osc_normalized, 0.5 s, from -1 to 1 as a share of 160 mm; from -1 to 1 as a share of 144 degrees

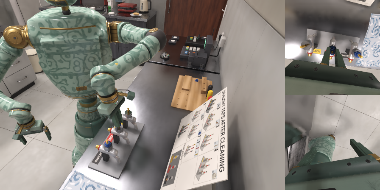R 327 -250 822, 0 0 -100, 0 -100 0, 110. L 512 171 1054, 9 19 -98, 80 -60 -5, 16. Base. Camera 987 142 1561, -76 20 -61, 24 97 2

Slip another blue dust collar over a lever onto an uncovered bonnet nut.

[0.000, 0.000, 0.000, 0.000, 0.000, 0.000, -1.00, -0.001, 0.004, -0.065, 0.000, 0.000, 0.000, 0.82, 0.000, 0.000, 0.000]
